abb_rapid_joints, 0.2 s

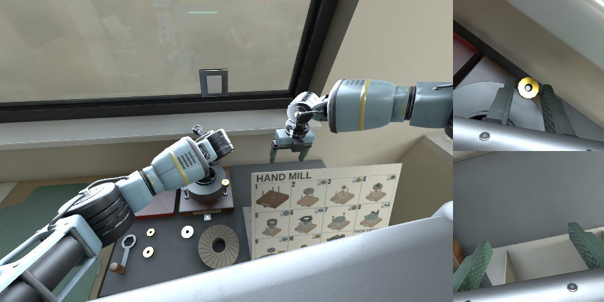R joints 112 48 -121 93 -82 68 -132, 486 -320 961, -2 -1 -100, -12 -99 1, 97. L joints 73 -6 -77 60 23 -84 83, 593 -34 921, 57 18 -80, 31 -95 0, 33. Torso joints 506. Base. Head -12 45. Camera 108 -17 1434, 69 -15 -71, -21 -98 0
T_ROB_R: MoveAbsJ [112.4,48.0,-121.5,92.8,-82.3,68.5,-132.3], vmax, fine, tool0;
T_ROB_R: g_MoveTo 96.7;
T_ROB_L: MoveAbsJ [73.4,-5.9,-76.6,59.7,22.5,-83.9,82.9], vmax, fine, tool0;
T_ROB_L: g_MoveTo 33.0;
Set_torso [506.3];
Set_base [0.0,0.0,0.0];
Set_head [-12.0,45.0];

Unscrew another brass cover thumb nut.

T_ROB_R: MoveAbsJ [112.4,48.0,-121.4,92.8,-82.3,68.5,-132.3], vmax, fine, tool0;
T_ROB_L: MoveAbsJ [73.1,-4.0,-76.8,62.6,22.7,-82.6,80.8], vmax, fine, tool0;
T_ROB_L: g_MoveTo 38.0;
Set_base [-0.2,0.0,0.0];
Set_head [-11.9,45.0];
